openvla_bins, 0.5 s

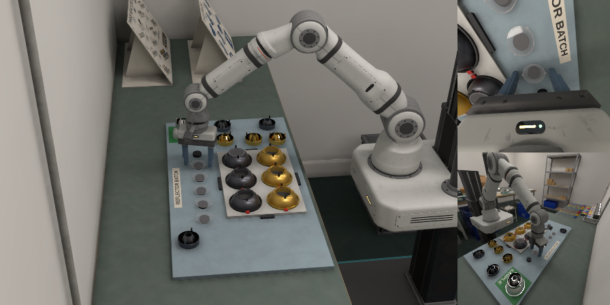R -94 29 2036, 0 84 55, -99 -8 13, 64. Base. Camera 1166, 0 -84 -54

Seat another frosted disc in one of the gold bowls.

128 128 129 128 129 128 112 128 128 128
